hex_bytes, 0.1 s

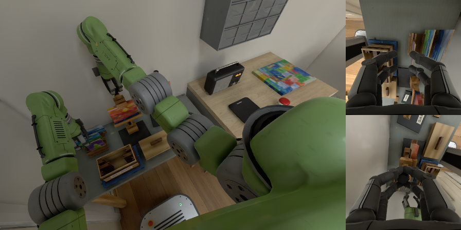R -273 473 489, -2 100 -7, 66 -4 -75, 0, tips 19 -5 145, 18 4 145, -18 4 145, -18 -5 146. L -419 611 289, 3 100 -9, -50 9 86, 26, tips 19 20 146, 18 -21 147, -18 -21 147, -18 21 146. Base. Camera 791, 0 81 59, 100 0 0

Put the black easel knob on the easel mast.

7FE8077FB80D7FA91BFFF800800800800800800800800800800800800800800800800800800CBE800800800800800800800800800800800800800800800
